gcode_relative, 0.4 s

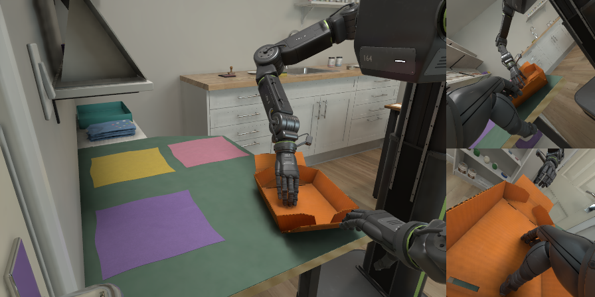R 404 39 14, 1 0 -100, 29 96 0, 81, tips 12 -11 103, 18 89 104, 3 90 105, -10 90 103, -23 86 87. L 408 340 76, -2 -42 -91, 5 90 -42, 62, tips 13 -4 104, 18 -76 106, 3 -80 105, -10 -81 102, -24 -79 90. Base. Camera 768 672 435, -24 -90 -37, -97 26 -1

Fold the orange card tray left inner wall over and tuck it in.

T1 G91 G1 X0.0 Y0.0 Z0.0 A0.0 B0.0 C0.0 S80.3
T2 G91 G1 X0.3 Y-3.0 Z-14.5 A0.4 B-0.2 C-0.8 S46.8
T2 M100 (thumb) 0.1 -4.3 0.1
T2 M100 (index) -0.1 3.7 0.0
T2 M100 (middle) 0.1 5.3 -0.2
T2 M100 (ring) 0.0 6.9 0.0
T2 M100 (little) 0.9 6.4 0.7
